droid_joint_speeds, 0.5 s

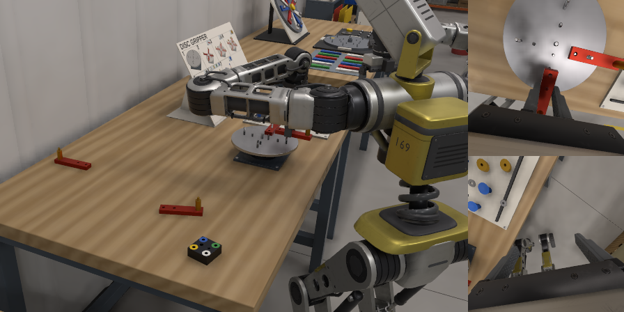R joints 113 51 -96 116 -72 94 -115, 378 -189 162, 0 0 -100, 0 -100 0, 110. L joints 84 51 -73 136 -84 101 -51, 298 162 101, 0 0 -100, 71 -71 0, 24. Torso joints 334. Base. Camera -810 827 662, 81 -36 -45, -38 -92 5

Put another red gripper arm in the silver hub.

[0.00, 0.00, 0.00, 0.00, 0.00, 0.00, 0.00, 0.00, -0.05, 0.00, -0.03, -0.02, -0.06, -0.03, -0.01, 1.00, 0.000, 0.000, 0.000, 0.000]
